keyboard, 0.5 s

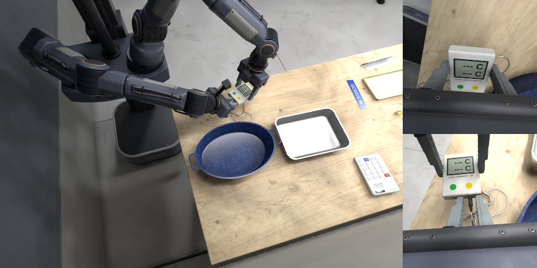R 105 741 466, 60 68 42, 58 0 -82, 19. L 159 743 520, -17 98 -12, 58 0 -81, 67. Camera 819, -2 91 41, 100 2 0

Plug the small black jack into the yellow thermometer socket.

R> a4 r11 s3 x1 L> d1 x10
